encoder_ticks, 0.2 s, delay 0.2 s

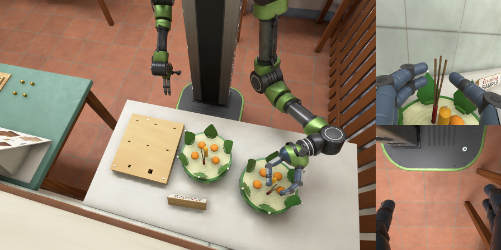R joints -7 -49 110 1 -102 1, 33 -225 582, -1 0 -100, 100 10 -1, 126, tips 0 -75 146, 12 74 147, -12 74 147. L joints 41 9 98 90 -102 20, 591 358 958, 93 -36 -9, -36 -93 0, 31, tips 0 24 145, 12 -24 147, -12 -23 147. Torso joints 536. Base. Camera 774 187 1713, -39 -19 -90, -25 96 -9
1972,1495,3299,2056,889,2059,126,0,-75,146,12,74,147,-12,74,147,2512,2147,3168,3071,884,2275,31,0,24,145,12,-24,147,-12,-23,147,536,0,0,2048

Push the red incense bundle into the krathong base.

1972,1494,3299,2056,889,2059,126,0,-75,146,12,74,147,-12,74,147,2534,2135,3186,3079,863,2281,32,0,25,145,12,-24,147,-12,-25,147,536,0,0,2048
